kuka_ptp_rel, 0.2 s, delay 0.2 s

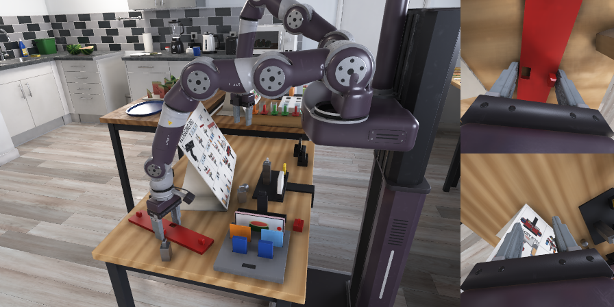R joints 14 56 -10 123 3 11 -83, 408 -276 181, 0 1 -100, -92 40 0, 52. L joints 9 95 -15 76 1 24 -26, 521 260 13, 1 -1 -100, 28 96 0, 66. Torso joints 807. Base. Camera 124 898 607, 25 -86 -43, -96 -27 -3

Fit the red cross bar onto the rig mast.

L: PTP_REL {A1 0.05, A2 0.03, A3 -0.01, A4 -0.08, A5 0.00, A6 0.06, A7 -0.05}
L: GRIP(49.7)
